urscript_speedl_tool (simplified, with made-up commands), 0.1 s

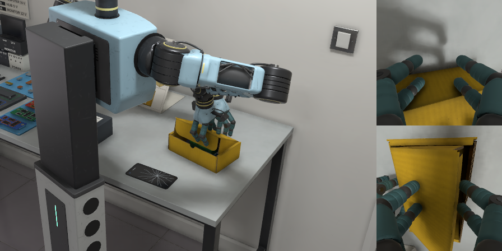R 110 880 1478, 15 97 18, -62 23 -75, 51, tips 19 -34 131, 19 34 131, -19 34 131, -19 -34 131. L 163 940 1592, 19 95 -26, 75 -31 -59, 44, tips 19 30 131, 19 -30 131, -19 -30 131, -19 30 131. Base. Camera 986, 2 50 87, 100 -5 0

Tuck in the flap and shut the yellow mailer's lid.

right: speedl(in_tool([-0.001, 0.031, 0.012, 0.17, -0.04, 0.00]), a=5)
right: rq_move(171)
right: set_thumb([0.000, 0.000, 0.000])
right: set_index([0.000, 0.000, 0.000])
right: set_middle([0.000, 0.000, 0.000])
right: set_ring([0.000, 0.000, 0.000])
left: speedl(in_tool([0.000, 0.000, 0.000, 0.00, 0.00, 0.00]), a=5)
left: rq_move(154)
left: set_thumb([0.000, 0.000, 0.000])
left: set_index([0.000, 0.000, 0.000])
left: set_middle([0.000, 0.000, 0.000])
left: set_ring([0.000, 0.000, 0.000])
set_base([0.000, 0.000, 0.00])
